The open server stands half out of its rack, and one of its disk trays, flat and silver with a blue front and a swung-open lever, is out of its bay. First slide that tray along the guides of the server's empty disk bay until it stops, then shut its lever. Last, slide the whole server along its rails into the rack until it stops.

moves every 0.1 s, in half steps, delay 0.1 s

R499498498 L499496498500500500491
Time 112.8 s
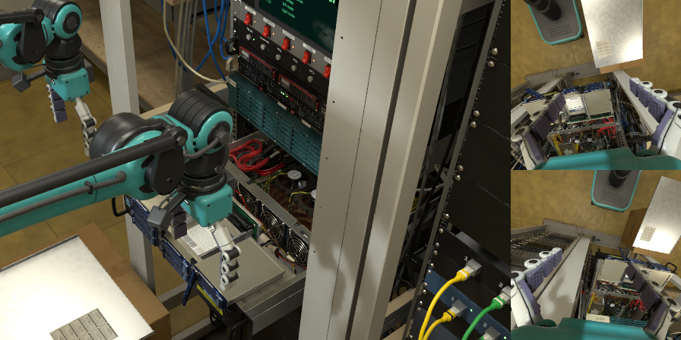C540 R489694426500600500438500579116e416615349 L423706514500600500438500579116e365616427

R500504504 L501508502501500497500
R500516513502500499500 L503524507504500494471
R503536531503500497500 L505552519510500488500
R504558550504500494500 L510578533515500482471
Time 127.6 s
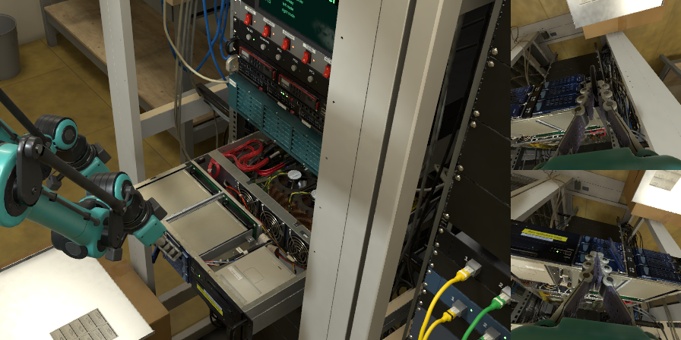C540 R468763493536589528438500578000e427639404 L434766537536589528439500579008e383635465

R489468489
R477454485
R461450482
R443462491
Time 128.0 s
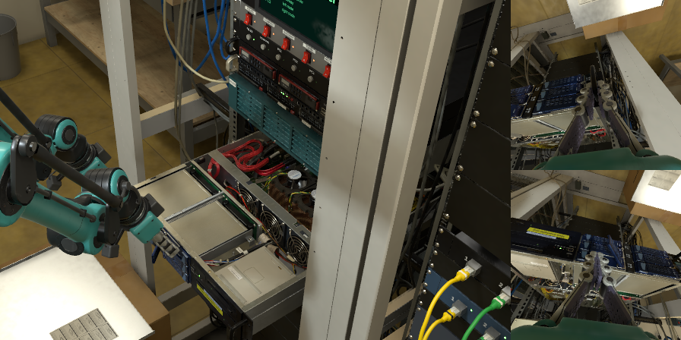C540 R466757492537589529438500579000e425635400 L434766537536589528439500579008e383635465

R428480501
R427498510
R436514511
R460532506
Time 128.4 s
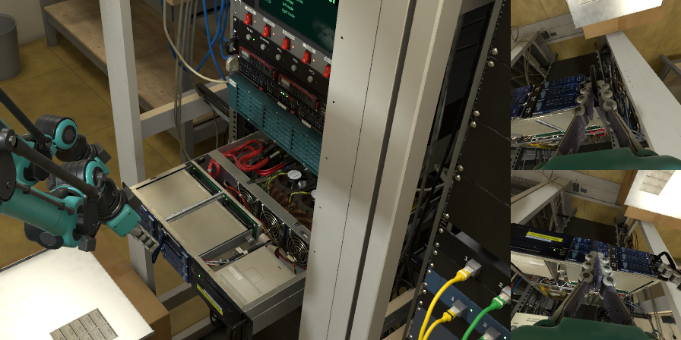C540 R455756493537588529438500579000e420634400 L434766537536589528439500579008e383635465

R484542502
R511536496
R530522493
R544508492
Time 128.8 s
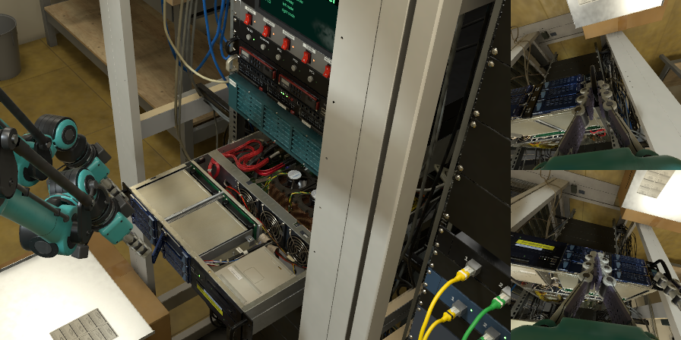C540 R455763493537588529438500579000e420638404 L434766537536589528439500579008e383635464

R550500492
R552498496
R547496500
R537496503
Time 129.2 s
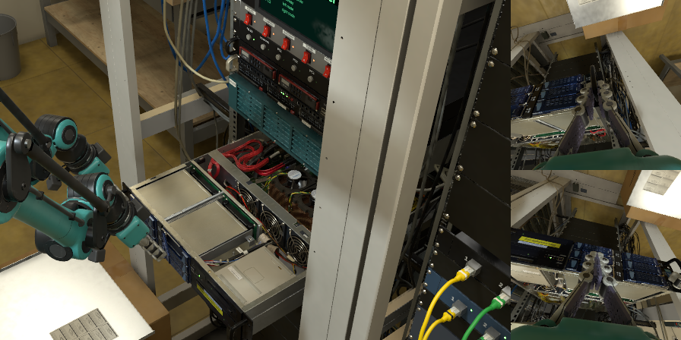C540 R462763493537589529438500579000e424639404 L434766537536589528439500579008e383635465

R528496507
R522496507
R518496508
R521496511
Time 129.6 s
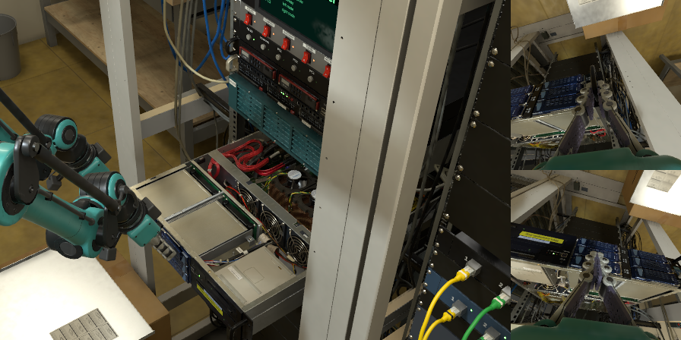C540 R465763494536589528438500578000e426639404 L434766537536589528439500579008e383635465

R525496514 L497494497
hold
hold
hold
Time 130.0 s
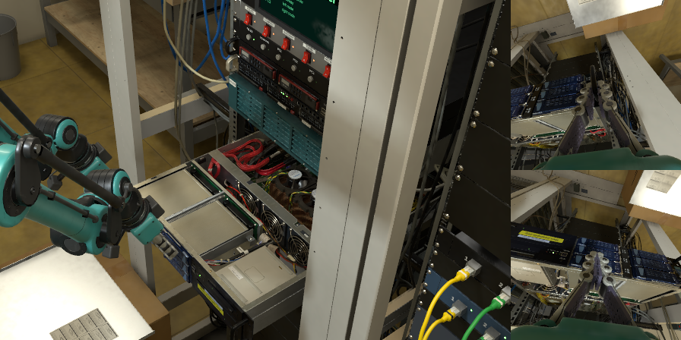C540 R467763494535590527438500578000e427640405 L434766538536589528439500579008e383635465

hold
hold
R503496497
R490494485504502494519 L493494494
R475486467 L503494503
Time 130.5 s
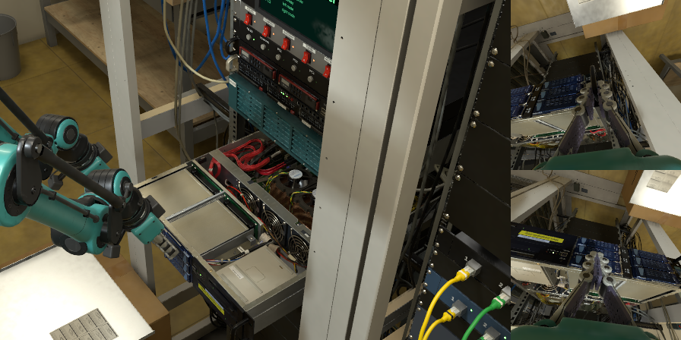C540 R467763494536589528438500579000e426639404 L435766538536589528439500579008e383635465

R461476446503500497540 L518494515
R462456431502500499540 L543494535
R475442428500500500540 L570494557
R491444437500500500540 L598494579
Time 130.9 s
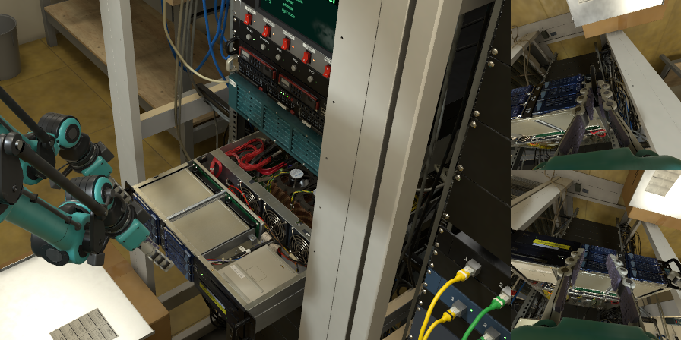C540 R460757485537588529438500579041e423633397 L437766540535590527438501579008e385637466

R500456453500500500540 L616494593
R500474472500500500540 L622494598
R501486487500500500540 L622494598
R500494494500500500536 L618494593
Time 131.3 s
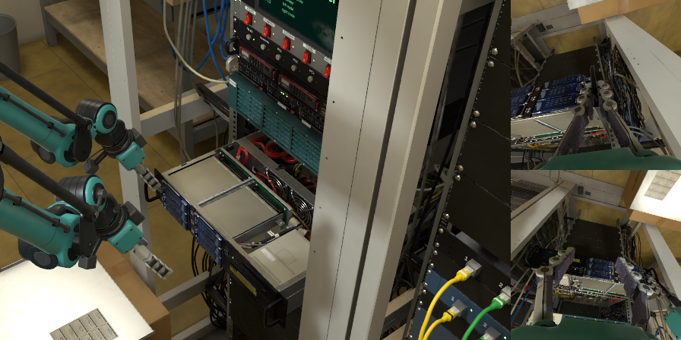C540 R460752479537588529438500579085e422628390 L455766554534590526438501579008e392645471

R499496496 L615494592505500496500
L615494590
L615494592
L612494588
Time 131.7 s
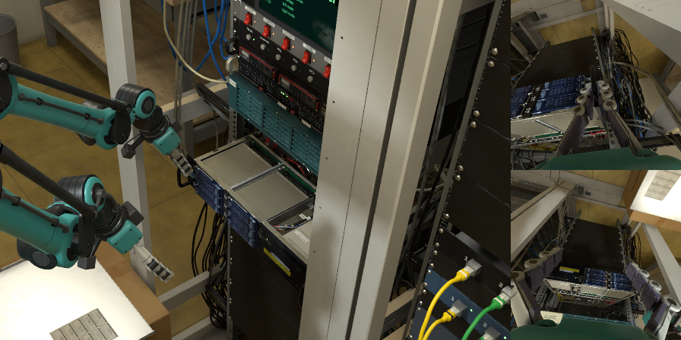C540 R460751479537588529438500579116e422628390 L472766567534590526438500579008e400657477

L605494582
L588494570
L569494553
L551494539
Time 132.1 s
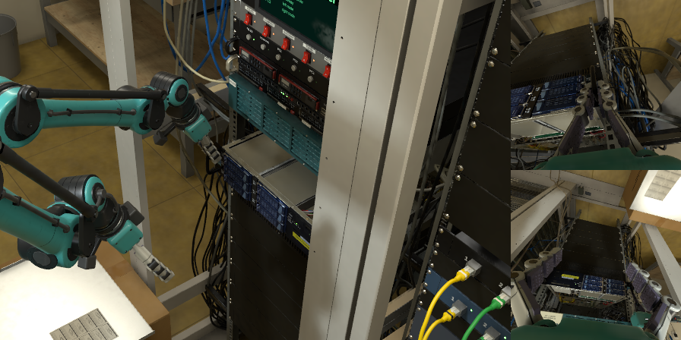C540 R460752479537588529438500579116e422628390 L487766579534590527438500579008e406672481

L536494527
L530494523
L529494521
L530494523
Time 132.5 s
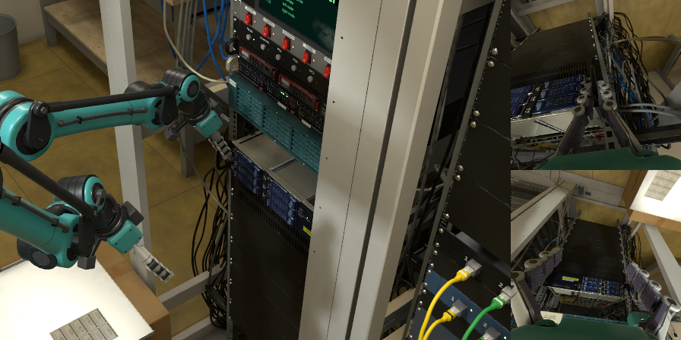C540 R460751478537588529438500579116e421628390 L491766582535590527438500579008e408679483

L527494522
L521494518
hold
hold
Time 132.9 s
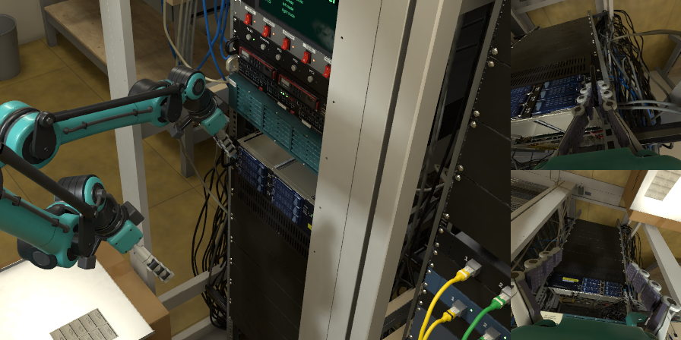C540 R460751478537588529438500579116e421628390 L493766583535590527438500579008e409684484

hold
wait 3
R503500501
hold
hold
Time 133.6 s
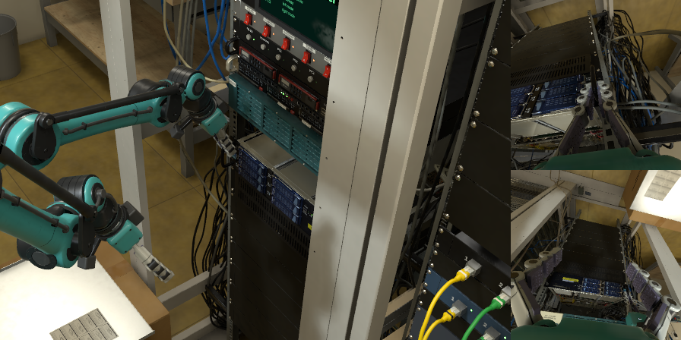C540 R460752479537588529438500579116e422628390 L493766583535590527438500579008e409684484

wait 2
L506494504
L502494499503500497510
L500494500503500497507
R499496498
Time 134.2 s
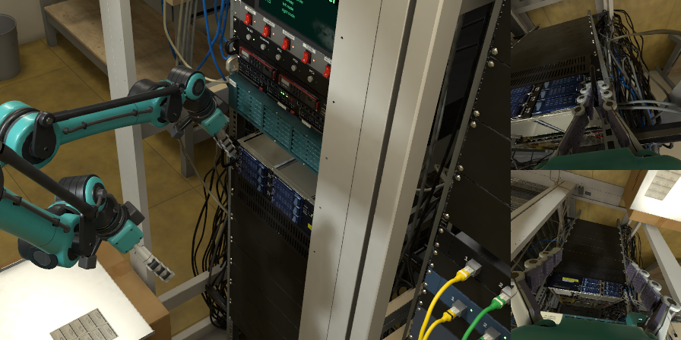C540 R461752479537588529438500579116e422628390 L493766584535590527439500579009e409682484

hold
L504494494
L496488489
L484480480
